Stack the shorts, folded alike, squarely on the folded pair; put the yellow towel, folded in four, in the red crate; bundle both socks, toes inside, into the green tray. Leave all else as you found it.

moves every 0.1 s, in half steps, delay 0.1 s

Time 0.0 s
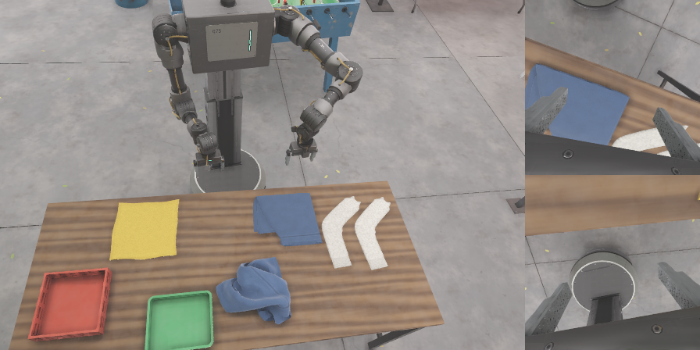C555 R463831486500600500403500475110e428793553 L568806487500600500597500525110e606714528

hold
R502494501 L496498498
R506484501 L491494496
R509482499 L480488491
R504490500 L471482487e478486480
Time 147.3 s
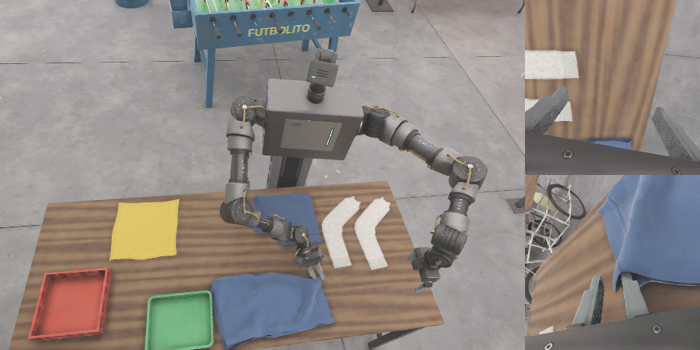C555 R589848364548555431419557489024e498775403 L665798354500600500498500400108e686711408

R496490531e494494498
R495484542e495490496
R496482546e495492496
R496488531e496496498
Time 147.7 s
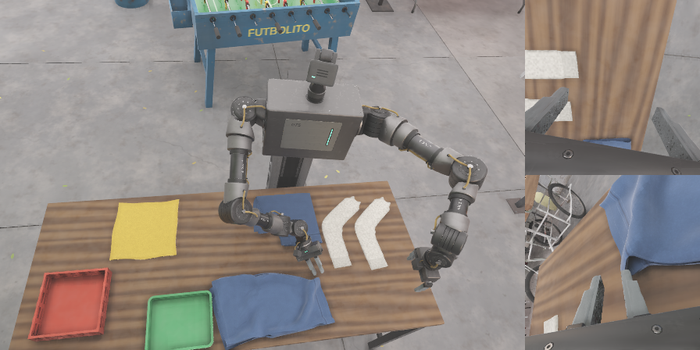C555 R588845371548555431419557489024e497774402 L665798354500600500498500400108e686711408

hold
hold
hold
R500500500501500503500 L491502496498504499500
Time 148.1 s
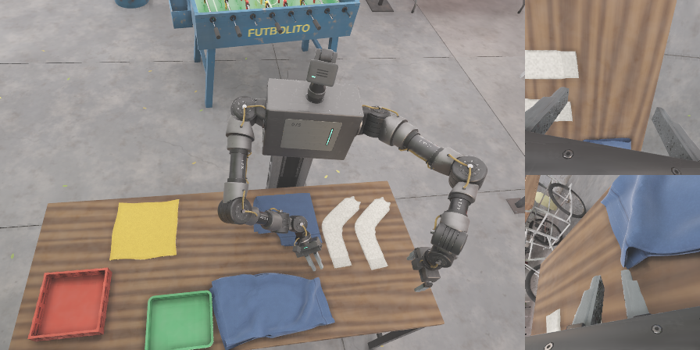C555 R588844373548555431419557489024e496774402 L665798354500600500498500400108e686711408

R500498500502500505503 L477506492498510499493
R498498499505498509500 L457512484496518498500
R495498496507498509500 L440516477493524497486
R496500494508498512500 L431520473491528496500
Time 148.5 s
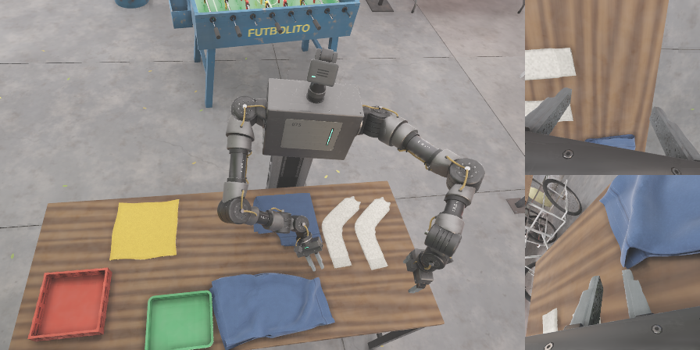C555 R588844373546558433416554490027e496774402 L659799351501600498489498401095e684712406

R496500494507496514500 L427520471491530496492
R497498497509496515500 L428520469491530496500
R497496497509498515503 L427520471493530497493
R495498496509498515500e510498498 L427522471493530497500
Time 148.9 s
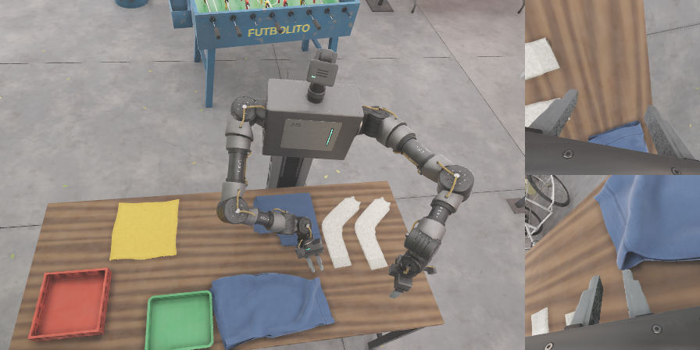C555 R587844372541566438412546491030e494774403 L644804345503600491468493406080e675714400

R496498494507496514500 L427520471491530496492
R496498494507496514500 L429520472491530496500e448504480
R498496495509498515503 L428520474491532496496
R495496496509498515500 L439524480493530495500
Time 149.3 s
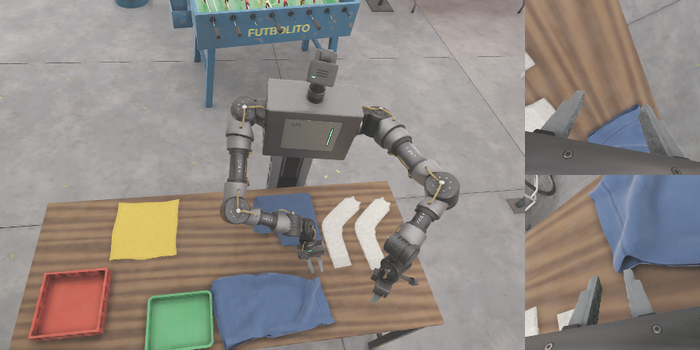C555 R586844371535574442408537491033e496774402 L629808339503599485447489416067e663716395

R495498496509498515500 L446530488494530493496
R498498495507498514500e523504501 L453534493494530493500
R498498495506498516503 L454534496494530493496
R495498496508496517500 L456534496495530491500
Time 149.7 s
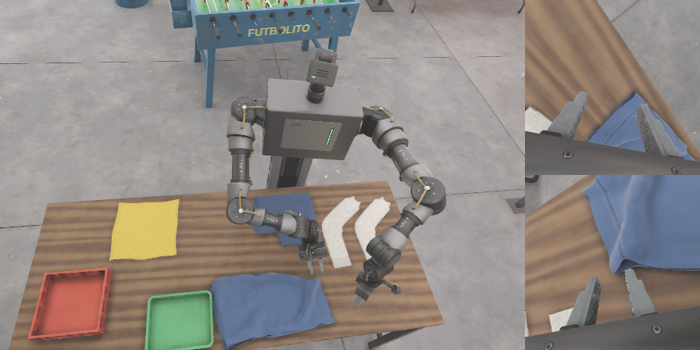C555 R585843370529579447405529491033e501774402 L619814337504598481431489428063e653719391

R495496496509496515500 L455534498497530492496
R495498496507498514500 L456534496497530492500
R495496496507498514503 L454534496494530493496
R495496496509498515500 L454534496494530493500
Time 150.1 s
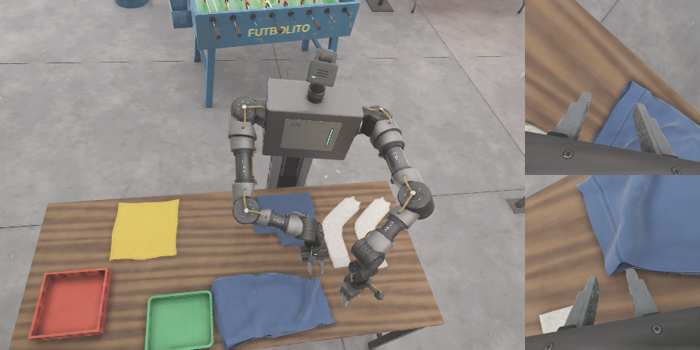C555 R584843369521586452402518490039e506772401 L608822336505597477415492448051e644723389

R495496496509498515500 L454532496495530491496
R495498496507498514500 L455534498497530492500
R495496496507496514503 L453532498497530492497e462534497
R495496496507496514500 L456532496495530491500e467538501
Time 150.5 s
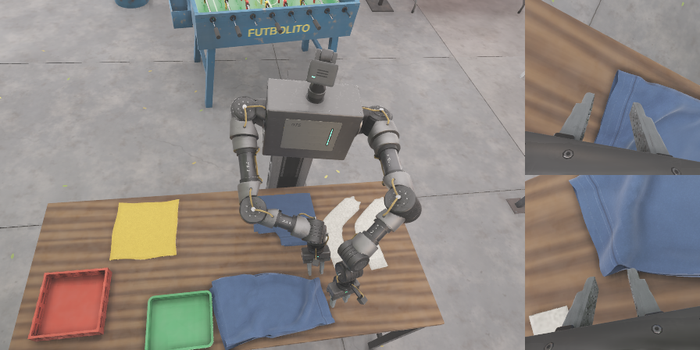C555 R583842368513590458401509489042e513769401 L598830335505596473405496468044e634728388

R497496497507498514500 L460532498494528493500e472542499
R499496497506500511500 L470522498495520496500e480528500
R498498499504500506500 L481516498499512497500e486520503
L490504498e493510501
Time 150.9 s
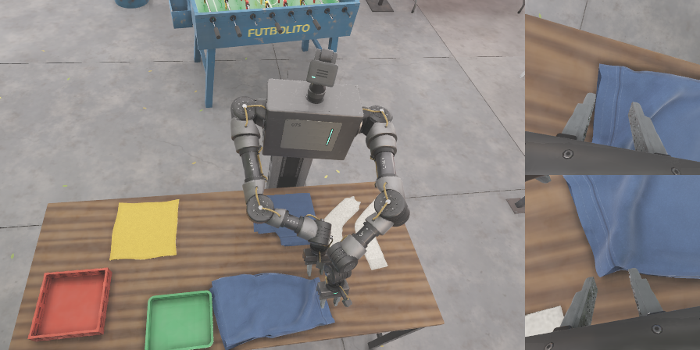C555 R582841367505593462401501488042e519766400 L591835334504595470401500485044e628736388

L496502500500502500500
hold
hold
hold
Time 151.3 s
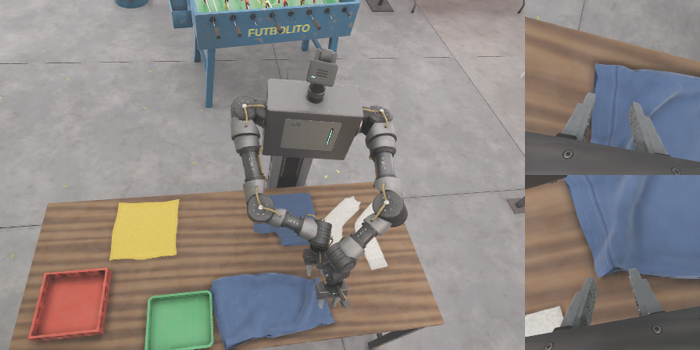C555 R582841367505593463401500488042e519765400 L590836334504595470401500487044e627737389

hold
R500504496 L500506496
R501508487 L502512490
R500514478 L503524484
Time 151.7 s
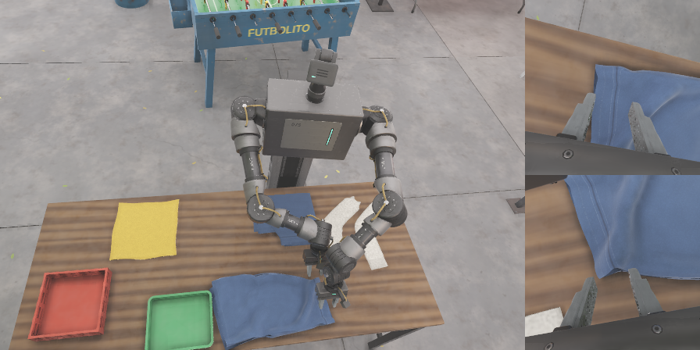C555 R582842366505593463401500488042e519765400 L590837333504595470401500487044e627738389

R502518470 L502532475
R501522466 L504540471e475550509
R501524466 L504542471e471556512
R500530480500498500500 L502544481498500499500
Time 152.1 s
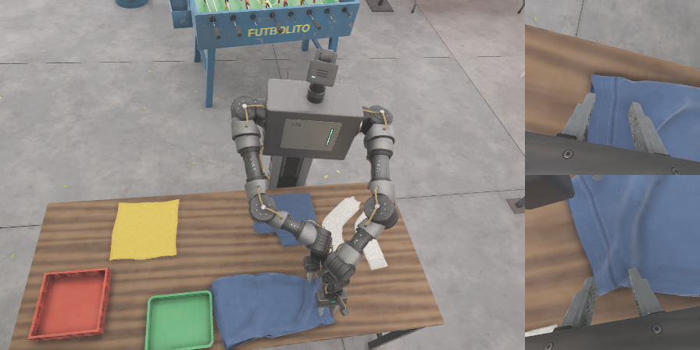C555 R583846360505593463401500488042e521766401 L591844328504595470401500487044e623745390

R501534494 L499542491
R499530502500500500500 L501534498
R499520502 L501522498
L500510500
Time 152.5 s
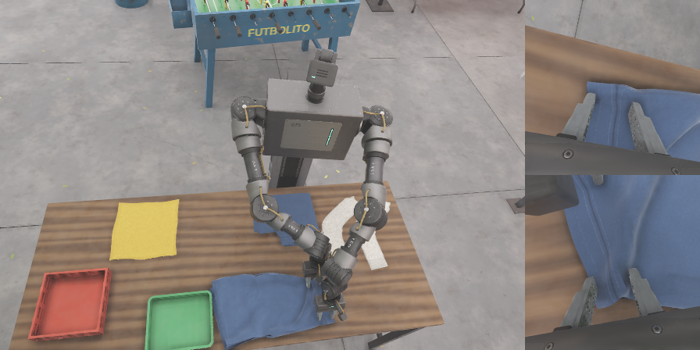C555 R583852358505593463401500487042e523769402 L591852326504595469401500487044e617754392

R500502500
L500500500500500500497
L500498500500500500508
hold
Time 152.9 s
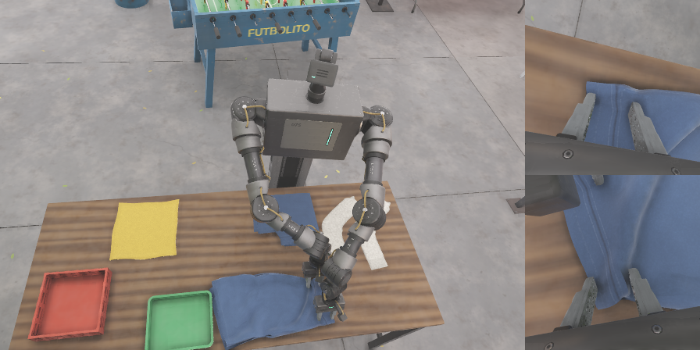C555 R583853358505593463401500487042e523769403 L591853326504595469401500487044e616755393

L500498500500500500490
L500500500
hold
L500500500500500500507
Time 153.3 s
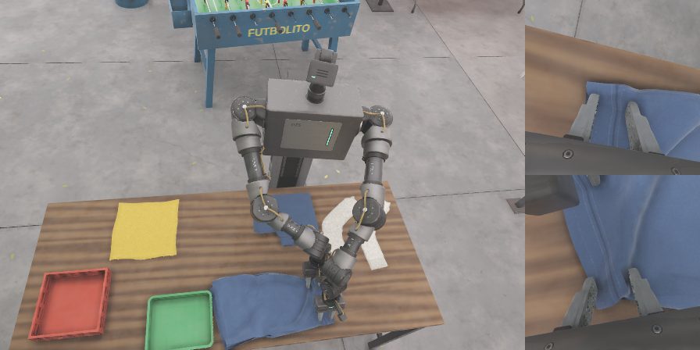C555 R583853358505593463401500487042e523769403 L591853326504595469401500487032e616755393

hold
hold
hold
hold
